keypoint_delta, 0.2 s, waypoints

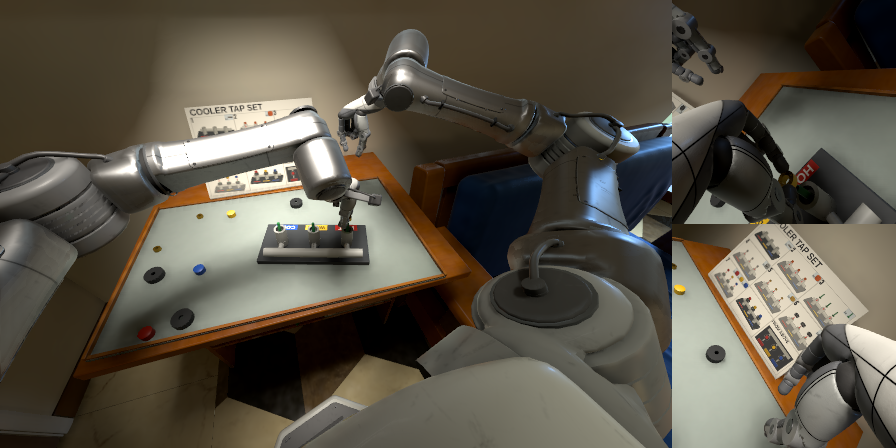R 43 283 577, 0 100 0, -69 0 72, 16, tips 15 28 134, 17 74 136, 7 47 80, -11 43 71. L 29 386 417, 2 100 5, -27 6 -96, 6, tips 17 -33 122, 19 -64 124, 7 -47 74, -11 -45 66. Base. Camera 508, 0 70 71, 100 0 0

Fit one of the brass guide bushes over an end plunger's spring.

R500500500504500497497500503t500500500i500500500m500499500r500501500 L500520500502500506498500494t500497499i501504499m500500500r500500500 B500499500
